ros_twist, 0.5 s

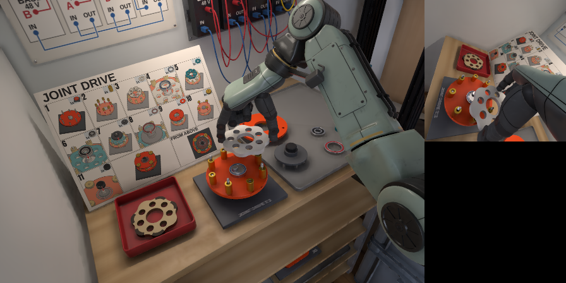R 564 2 130, 2 1 -100, 54 84 2, 68, tips 19 -4 149, 19 113 150, 8 54 76, -13 52 67. Base. Camera 155 265 504, 72 -31 -62, -48 -87 -11

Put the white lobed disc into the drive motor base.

twist: {linear: {x: -0.046, y: 0.072, z: -0.003}, angular: {x: 0.00, y: 0.00, z: 0.18}}
gripper: {position: 0.053}
thumb: {thumb_x: 0.000, thumb_y: 0.000, thumb_z: 0.000}
index: {index_x: 0.000, index_y: 0.000, index_z: 0.000}
middle: {middle_x: 0.000, middle_y: 0.000, middle_z: 0.000}
ring: {ring_x: 0.000, ring_y: 0.000, ring_z: 0.000}
cmd_vel: {linear: {x: 0.000, y: 0.000}, angular: {z: 0.000}}
